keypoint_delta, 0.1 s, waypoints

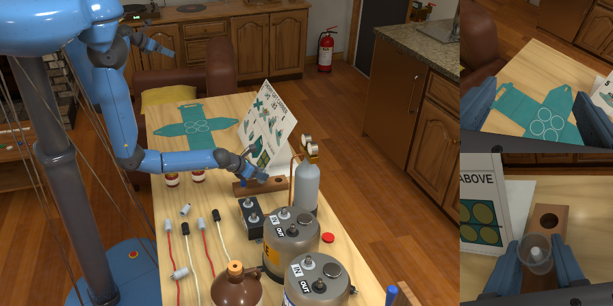R 81 974 1292, 68 63 38, 49 0 -87, 37. L -331 657 1855, 65 57 50, 60 1 -80, 94. Base. Camera 1051, -3 56 83, 100 5 0

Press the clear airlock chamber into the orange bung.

R500471500503500497498500504 L501499500499502499498503499 B500500500
